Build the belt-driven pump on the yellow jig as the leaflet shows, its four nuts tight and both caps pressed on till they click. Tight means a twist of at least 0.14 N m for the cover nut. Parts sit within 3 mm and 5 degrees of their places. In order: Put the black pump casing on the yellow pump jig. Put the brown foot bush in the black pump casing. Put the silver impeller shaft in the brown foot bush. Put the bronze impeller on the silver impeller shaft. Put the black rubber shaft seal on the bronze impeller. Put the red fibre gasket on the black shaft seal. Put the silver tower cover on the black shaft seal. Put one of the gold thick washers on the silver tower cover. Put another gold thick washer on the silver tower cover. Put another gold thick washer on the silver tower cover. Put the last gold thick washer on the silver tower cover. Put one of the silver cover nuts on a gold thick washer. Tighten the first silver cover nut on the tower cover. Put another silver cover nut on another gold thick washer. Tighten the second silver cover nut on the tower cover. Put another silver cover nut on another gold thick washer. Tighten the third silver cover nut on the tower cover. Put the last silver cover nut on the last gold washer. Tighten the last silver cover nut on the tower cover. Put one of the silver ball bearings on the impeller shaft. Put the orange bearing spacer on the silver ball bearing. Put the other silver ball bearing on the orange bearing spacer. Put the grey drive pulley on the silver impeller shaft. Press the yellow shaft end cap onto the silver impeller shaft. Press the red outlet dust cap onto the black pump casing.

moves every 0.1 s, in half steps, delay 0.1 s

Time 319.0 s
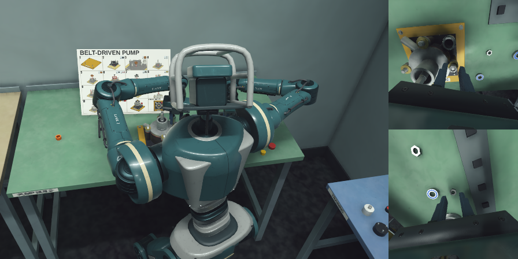C543 R551762546500600500491500600030e620694520 L495748523500600500600500491027e436679478

L500500500500390500500
L500500500500392500500e507478497
L500498500500392500500
L500498500500390500500
L500500500500394500500
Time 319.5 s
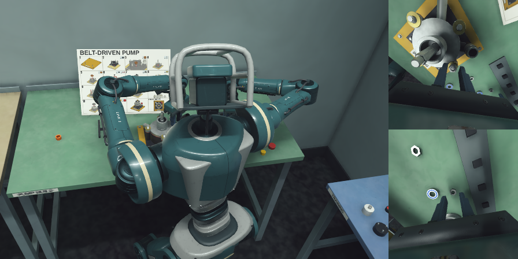C543 R551761546500600500491500600030e620694520 L495748523500600500561500579027e438674477

L500500500500428500500
L500500500500468500500
L500500500
L500500500500500500481
hold
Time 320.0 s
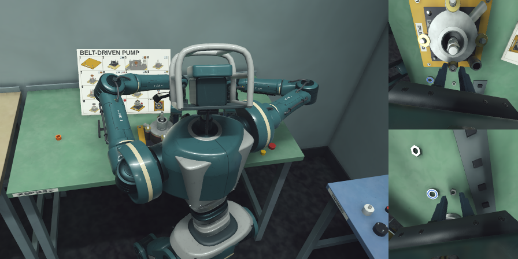C543 R551762546500600500491500600030e620694520 L495748523500600500501500600027e439672477

hold
hold
L500500502500504498500
L500500502500536498500
L500500502500578500500
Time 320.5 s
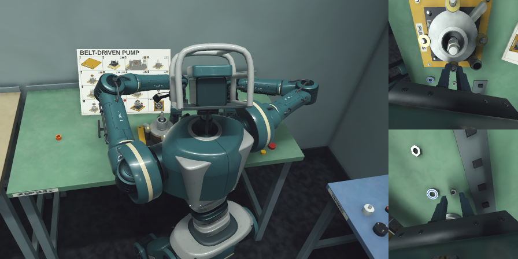C543 R551762546500600500491500600030e620694520 L495748523500600500502500600016e439672477

L500500502500604500500
L500500502502610500500
L500500502502610500500
L500500502500608500500
L500500502500608500500
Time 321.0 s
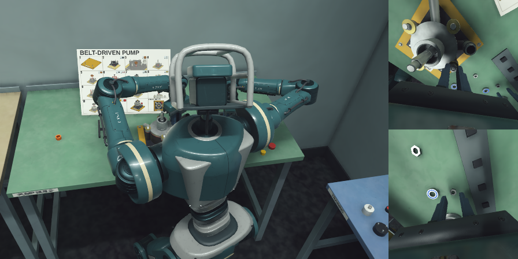C543 R551762546500600500491500600030e620694520 L495748523500600500578500562016e437676477

L500500502502610500500
L500500502500610500500
L500500502500610500500
L500500502500610500500
L500500502500608498500
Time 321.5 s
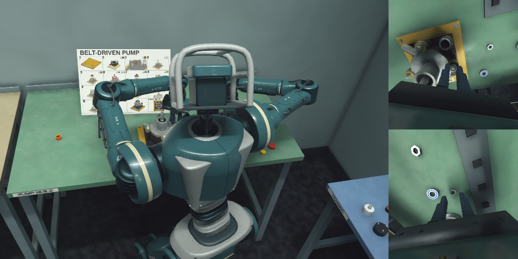C543 R551762546500600500491500600030e620694520 L495748523500600500594500467016e436681478

L500500502500608498500
L500500502502608500500
L500500502502610500500
L500500502500610500500
L500500502500610500500e498506500
